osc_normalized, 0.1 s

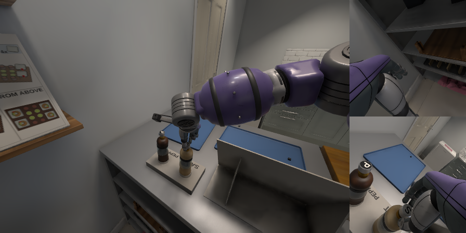R 509 -94 1098, 0 0 -100, 90 -43 0, 30, tips 15 24 124, 24 69 125, 7 70 126, -10 40 64. L 304 200 655, 0 -1 -100, -96 -30 0, 96, tips 15 12 123, 21 -106 124, 4 -106 125, -13 -107 122. Base. Head -6 29. Camera 128 -9 1432, 87 -9 -48, -10 -100 0

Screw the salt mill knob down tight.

[0.000, 0.002, -0.003, -0.014, 0.010, 0.338, 0.37, 0.000, 0.000, 0.000, 0.000, 0.000, 0.000, 0.000, 0.000, 0.000, 0.000, 0.000, 0.000, 0.000, 0.000, 0.000, 0.000, 0.000, 0.000, -1.00, 0.000, 0.000, 0.000, 0.000, 0.000, 0.000, 0.000, 0.000, 0.000, 0.000, 0.000, 0.000, 0.000, 0.000, 0.000, 0.000, 0.000]
